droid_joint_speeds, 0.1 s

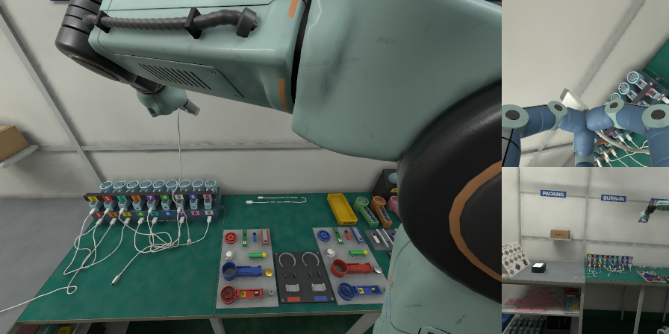R joints -30 -1 83 -53 62 -113, 541 102 573, 74 -34 -58, -53 23 -82, 0, tips 0 -7 131, 7 4 132, -9 4 132. Torso joints 266. Base. Camera 50 169 731, 71 -38 -59, -47 -88 0

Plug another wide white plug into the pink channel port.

[-0.40, 0.08, 0.39, -0.11, 0.06, 0.62, 1.00, 0.000, 0.000, 0.000, 0.000, 0.000, 0.000, 0.000, 0.000, 0.000, 0.000, 0.000, 0.000, 0.00]
